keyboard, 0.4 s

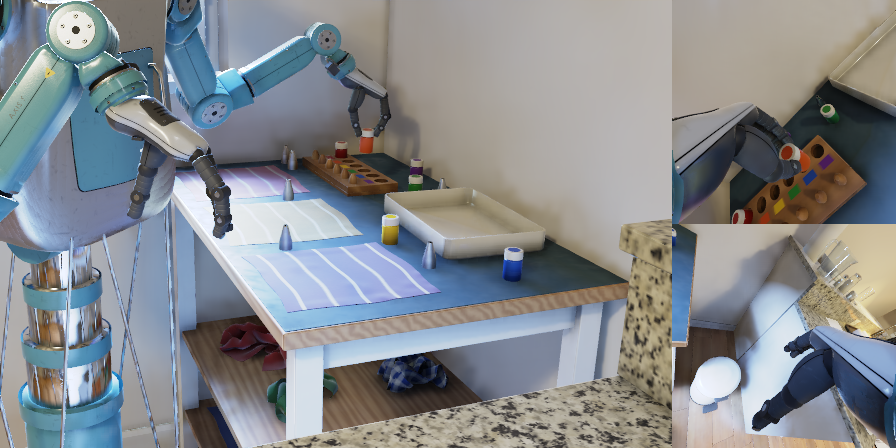R -173 293 925, 0 100 0, 92 0 -40, 96, tips 15 -12 123, 21 106 124, 4 106 125. L 80 375 1830, 0 100 0, -96 0 -28, 23, tips 15 -24 124, 21 -62 125, 4 -63 125. Base. Camera 508, 1 31 95, 100 -2 0

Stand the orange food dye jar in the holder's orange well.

L> a16 f2 w75 q7 x15
